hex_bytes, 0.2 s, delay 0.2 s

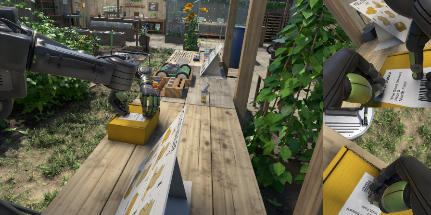R -133 422 982, 54 83 -12, -80 56 20, 3, tips 15 37 125, 21 55 125, 4 55 125, -12 57 122, -27 59 110. L -49 422 982, -1 89 -45, -33 42 84, 0, tips 14 -44 123, 21 -52 126, 4 -49 124, -13 -51 122, -27 -53 109. Base. Camera 514, 2 37 93, 100 -5 0

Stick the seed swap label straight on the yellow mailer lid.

80C786850800800800F348008008008008008007F4804805800800800800800800800800800800800800FFF800800800800800800800800800800800800800800800800800800
